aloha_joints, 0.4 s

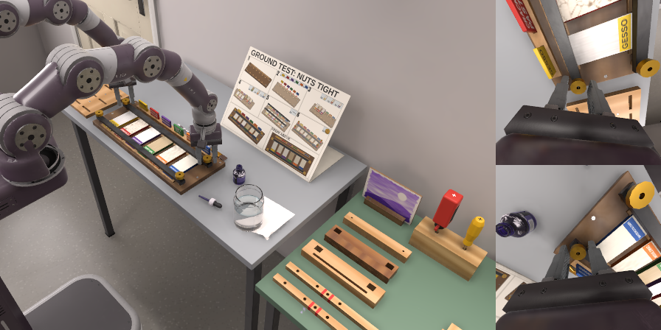R joints 0 67 23 55 0 34 -53, 553 -188 874, 1 0 -100, -79 61 0, 37. L joints 8 71 17 56 0 37 54, 556 260 875, -1 0 -100, -88 48 1, 37. Torso joints 848. Base. Camera -141 -1007 1828, 54 50 -68, 69 -72 2
[0.141, 1.231, 0.297, 0.972, -0.006, 0.644, 0.934, 0.40, -0.001, 1.163, 0.402, 0.965, 0.002, 0.602, -0.917, 0.40, 0.848, 0.000, 0.000, 0.000]

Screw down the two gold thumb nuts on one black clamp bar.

[0.144, 1.226, 0.304, 0.973, 0.005, 0.637, 1.810, 0.40, 0.000, 1.161, 0.405, 0.966, 0.001, 0.598, -1.805, 0.40, 0.848, 0.000, 0.000, 0.000]
